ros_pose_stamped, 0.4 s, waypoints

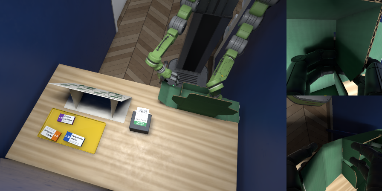R 479 -185 60, 1 58 -82, 1 82 58, 70, tips 19 -43 145, 18 43 145, -18 42 145, -18 -47 145. L 552 129 6, 2 34 -94, 3 94 34, 0, tips 20 11 131, 18 -4 128, -18 -6 129, -18 7 130. Base. Camera 1112 -249 1101, -42 -9 -90, -24 97 2
right_pose: {position: {x: 0.4790, y: -0.1853, z: 0.0603}, orientation: {x: 0.008, y: 0.953, z: 0.303, w: 0.001}}
right_gripper: {position: 0.0699}
right_thumb: {thumb_x: 0.0188, thumb_y: -0.0430, thumb_z: 0.1454}
right_index: {index_x: 0.0184, index_y: 0.0429, index_z: 0.1452}
right_middle: {middle_x: -0.0184, middle_y: 0.0424, middle_z: 0.1449}
right_ring: {ring_x: -0.0184, ring_y: -0.0469, ring_z: 0.1447}
left_pose: {position: {x: 0.5515, y: 0.1288, z: 0.0060}, orientation: {x: 0.017, y: 0.985, z: 0.174, w: 0.009}}
left_gripper: {position: 0.0000}
left_thumb: {thumb_x: 0.0199, thumb_y: 0.0115, thumb_z: 0.1309}
left_index: {index_x: 0.0184, index_y: -0.0041, index_z: 0.1283}
left_middle: {middle_x: -0.0184, middle_y: -0.0057, middle_z: 0.1292}
left_ring: {ring_x: -0.0184, ring_y: 0.0073, ring_z: 0.1297}
base: {forward: 0.0000, left: 0.0000, turn_left: 0.000}

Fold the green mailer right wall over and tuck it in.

right_pose: {position: {x: 0.4912, y: -0.1511, z: 0.1047}, orientation: {x: 0.005, y: 0.917, z: 0.399, w: 0.002}}
right_thumb: {thumb_x: 0.0188, thumb_y: -0.0432, thumb_z: 0.1454}
right_index: {index_x: 0.0184, index_y: 0.0432, index_z: 0.1452}
right_middle: {middle_x: -0.0184, middle_y: 0.0427, middle_z: 0.1449}
right_ring: {ring_x: -0.0184, ring_y: -0.0408, ring_z: 0.1459}
left_pose: {position: {x: 0.5468, y: 0.1323, z: -0.0065}, orientation: {x: 0.013, y: 0.981, z: 0.192, w: 0.002}}
left_gripper: {position: 0.0004}
left_thumb: {thumb_x: 0.0188, thumb_y: -0.0095, thumb_z: 0.1151}
left_index: {index_x: 0.0184, index_y: 0.0203, index_z: 0.1077}
left_middle: {middle_x: -0.0184, middle_y: 0.0205, middle_z: 0.1076}
left_ring: {ring_x: -0.0184, ring_y: -0.0201, ring_z: 0.1072}
base: {forward: 0.0000, left: 0.0001, turn_left: 0.000}
